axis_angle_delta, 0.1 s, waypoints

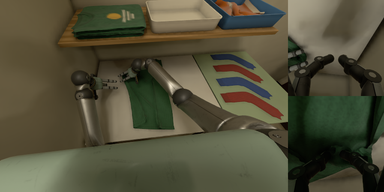R 711 33 772, 42 25 -88, -30 95 12, 14, tips 0 -18 145, 23 100 132, 0 14 147, -23 102 130. L 567 238 851, 46 -4 -89, 1 100 -4, 7, tips 0 13 145, 23 -101 130, 0 -11 146, -23 -99 132. Base. Head -6 59. Camera 122 -7 1412, 51 -6 -86, -11 -99 0

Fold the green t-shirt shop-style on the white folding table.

right position: 0.0 0.0 -0.2; rotation: -0.33 -0.24 0.91 0.2; gripper: 0.0; thumb: 0.0 0.4 0.0; index: 0.0 0.3 -0.3; middle: 0.0 -0.5 0.0; ring: 0.0 0.0 0.0
left position: -0.1 0.0 0.1; rotation: -0.38 0.62 0.69 0.4; gripper: 0.7; thumb: 0.0 0.0 0.0; index: 0.0 -0.2 -0.1; middle: 0.0 0.0 0.0; ring: 0.0 -0.3 -0.3
base: 0.0 0.0 0.0
